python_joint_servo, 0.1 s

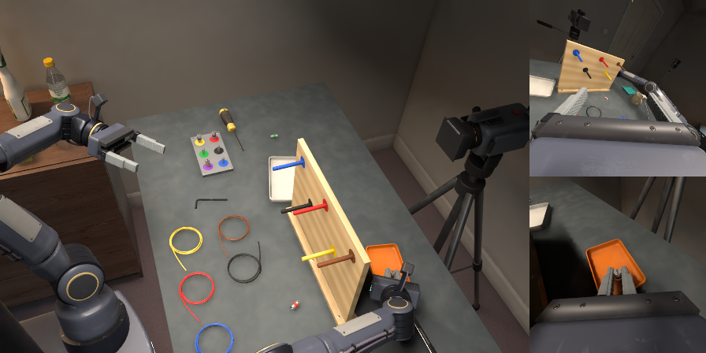R joints -5 79 -8 26 45 47 103, 803 -8 33, 49 68 -55, 81 -59 0, 13. L joints 16 -24 -38 113 55 90 94, 285 335 328, 70 -70 -12, -62 -69 39, 110. Torso joints 465. Base. Camera 244 -472 1123, 26 61 -75, 93 -37 2
right.servo_j([-0.093, 1.375, -0.145, 0.458, 0.784, 0.827, 1.794])
right.gripper.move(0.013)
left.servo_j([0.272, -0.419, -0.667, 1.978, 0.953, 1.571, 1.636])
left.gripper.move(0.110)
torso.move(0.465)
base.move(0.000, 0.000, 0.000)

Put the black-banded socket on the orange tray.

right.servo_j([-0.087, 1.386, -0.139, 0.460, 0.788, 0.817, 1.779])
right.gripper.move(0.000)
